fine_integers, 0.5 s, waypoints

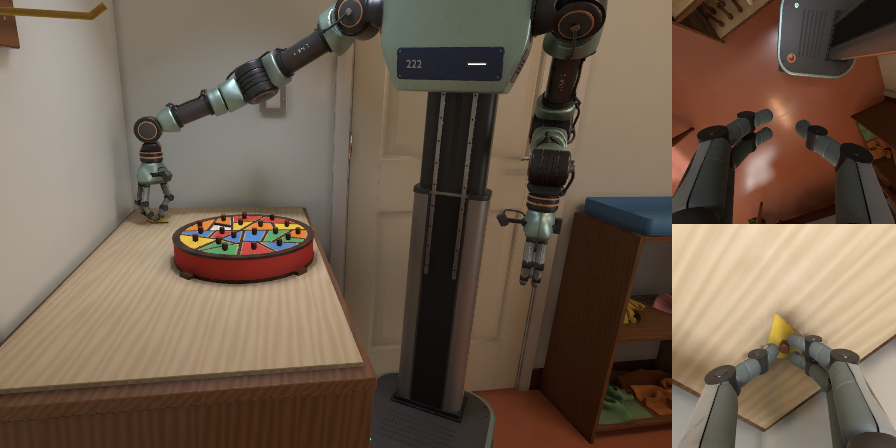R 272 -750 32, 0 1 -100, 99 -16 0, 10, tips 0 -14 146, 12 12 147, -12 13 147. L 178 231 18, 0 0 -100, -100 -4 0, 25, tips 0 21 145, 12 -20 147, -12 -20 147. Base. Camera 1151 215 382, -87 -40 -29, -43 90 3
27163,-74954,3247,-23927,-20261,-32,967,0,-1426,14576,1152,1207,14706,-1151,1295,14702,17822,23052,1825,22601,-21814,15,2459,0,2145,14521,1152,-2023,14658,-1151,-2025,14671,0,0,0

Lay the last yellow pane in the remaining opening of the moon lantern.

27094,-74997,3105,-23940,-20282,14,0,0,-663,14276,1151,427,14410,-1152,558,14479,17817,23059,1823,22603,-21817,19,2449,0,2115,14517,1151,-1978,14657,-1151,-2060,14681,7,4,1
